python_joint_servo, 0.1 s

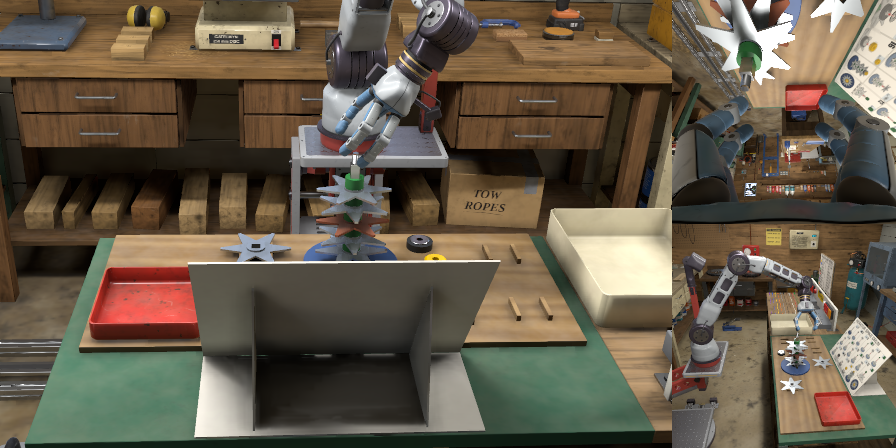R joints -9 27 88 -37 74 22, 857 -57 284, 1 -58 -82, 100 1 1, 78, tips 19 -47 147, 18 47 147, -18 47 147, -18 -47 147. Torso joints 422. Base. Camera 2215 -193 844, -88 7 -47, 7 100 3
arm.servo_j([-0.151, 0.466, 1.542, -0.639, 1.290, 0.376])
arm.gripper.move(0.078)
arm.move_thumb(0.019, -0.047, 0.147)
arm.move_index(0.018, 0.047, 0.147)
arm.move_middle(-0.018, 0.047, 0.147)
arm.move_ring(-0.018, -0.047, 0.147)
torso.move(0.422)
base.move(0.000, 0.000, 0.000)

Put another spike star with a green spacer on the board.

arm.servo_j([-0.158, 0.412, 1.691, -0.654, 1.223, 0.442])
arm.move_thumb(0.019, -0.046, 0.147)
arm.move_middle(-0.018, 0.046, 0.147)
